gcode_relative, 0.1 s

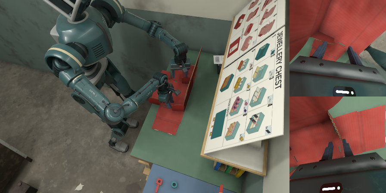R 492 -55 46, 26 -2 -96, -6 -100 0, 30. L 494 140 79, 1 0 -100, -95 -31 -1, 66. Base. Camera 676 -691 1041, -28 52 -81, 93 34 -11

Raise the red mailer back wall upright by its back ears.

T1 G91 G1 X2.6 Y10.8 Z0.6 A0.0 B0.0 C0.0 S30.2
T2 G91 G1 X0.0 Y0.0 Z0.0 A0.0 B0.0 C0.0 S65.9
